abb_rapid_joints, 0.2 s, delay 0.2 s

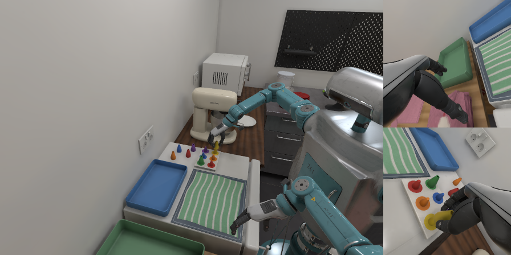R joints 75 96 -85 118 66 -39 29, 423 -438 79, 0 0 -100, 100 9 0, 22, tips 15 26 124, 21 62 125, 4 63 126. L joints 103 42 -102 138 40 -88 100, 446 130 151, 17 0 -99, -99 0 -17, 96, tips 15 12 123, 21 -106 124, 4 -106 125. Torso joints 302. Base. Camera 700 506 776, -12 -85 -51, -99 12 2
T_ROB_R: MoveAbsJ [75.1,96.0,-85.0,118.5,66.2,-39.5,28.6], vmax, fine, tool0;
T_ROB_R: g_MoveTo 21.6;
T_ROB_R: Set_thumb [15.0,25.9,124.4];
T_ROB_R: Set_index [21.4,62.2,125.4];
T_ROB_R: Set_middle [4.1,62.8,125.6];
T_ROB_L: MoveAbsJ [102.6,42.1,-101.6,137.8,40.2,-88.4,99.9], vmax, fine, tool0;
T_ROB_L: g_MoveTo 96.0;
T_ROB_L: Set_thumb [15.2,12.0,123.1];
T_ROB_L: Set_index [21.2,-105.7,124.2];
T_ROB_L: Set_middle [4.1,-106.2,125.3];
Set_torso [302.4];
Set_base [0.0,0.0,0.0];

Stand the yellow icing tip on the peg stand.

T_ROB_R: MoveAbsJ [72.0,93.7,-87.9,116.3,60.9,-34.6,31.9], vmax, fine, tool0;
T_ROB_R: g_MoveTo 6.7;
T_ROB_R: Set_thumb [16.1,35.5,122.2];
T_ROB_R: Set_index [20.4,55.8,124.1];
T_ROB_R: Set_middle [4.3,59.5,124.5];
Set_base [0.0,0.1,0.0];
